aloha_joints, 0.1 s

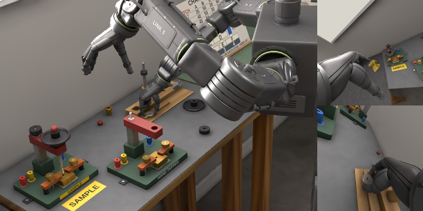R joints 73 57 -107 97 46 -25 41, 534 -234 20, 3 2 -100, 89 45 4, 17, tips 13 19 105, 13 59 105, 5 37 62, -8 34 55, -18 33 50. L joints 165 68 -130 113 101 -81 40, 441 310 472, 0 0 -100, -100 0 0, 81, tips 13 10 103, 18 -89 104, 3 -90 105, -11 -90 102, -24 -88 86. Torso joints 800. Base. Camera 3 1350 1010, 26 -83 -50, -96 -26 -7
[2.875, 1.180, -2.267, 1.975, 1.759, -1.409, 0.698, 1.00, 0.013, 0.010, 0.103, 0.018, -0.089, 0.104, 0.003, -0.090, 0.105, -0.011, -0.090, 0.102, -0.024, -0.088, 0.086, 1.271, 0.986, -1.874, 1.689, 0.810, -0.439, 0.723, 0.21, 0.013, 0.019, 0.105, 0.013, 0.059, 0.105, 0.005, 0.037, 0.062, -0.008, 0.034, 0.055, -0.018, 0.033, 0.050, 0.800, 0.000, 0.000, 0.000]

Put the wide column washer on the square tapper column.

[2.875, 1.180, -2.267, 1.976, 1.759, -1.409, 0.698, 1.00, 0.013, 0.010, 0.103, 0.018, -0.089, 0.104, 0.003, -0.090, 0.105, -0.011, -0.090, 0.102, -0.024, -0.088, 0.086, 1.274, 0.987, -1.874, 1.692, 0.812, -0.442, 0.722, 0.01, 0.014, 0.030, 0.102, 0.014, 0.047, 0.102, 0.005, 0.037, 0.059, -0.008, 0.034, 0.052, -0.017, 0.033, 0.048, 0.800, 0.000, 0.000, 0.000]
